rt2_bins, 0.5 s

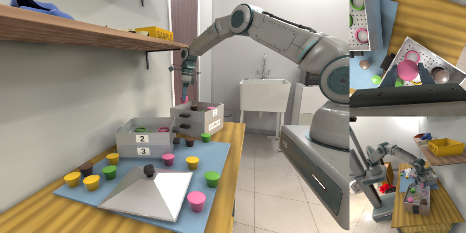R 548 -486 199, 16 4 -99, 15 -99 -1, 47. Camera 402 543 382, 18 -95 -27, -98 -18 -4

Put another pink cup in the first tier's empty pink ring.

0 133 120 119 127 127 133 150
